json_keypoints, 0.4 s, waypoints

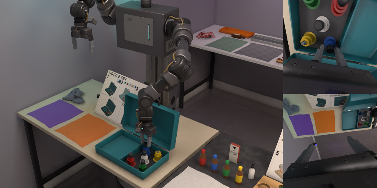R 520 -85 551, 0 0 -100, 0 100 0, 110. L 502 306 81, 0 0 -100, -10 -99 0, 36. Base. Camera 1792 1223 1230, -71 -52 -47, -58 81 -2
{"right": {"points": [520.5, -84.7, 671.0, 520.4, -149.8, 551.0, 520.4, -19.8, 550.9]}, "left": {"points": [502.3, 305.8, 201.0, 499.0, 277.5, 81.0, 504.7, 333.6, 80.9]}, "base": [0.0, 0.0, 0.000]}

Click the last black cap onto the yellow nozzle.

{"right": {"points": [520.2, -84.7, 671.1, 520.3, -149.8, 551.1, 520.3, -19.8, 551.0]}, "left": {"points": [523.6, 302.4, 356.0, 520.3, 270.0, 236.2, 526.8, 334.0, 235.9]}}
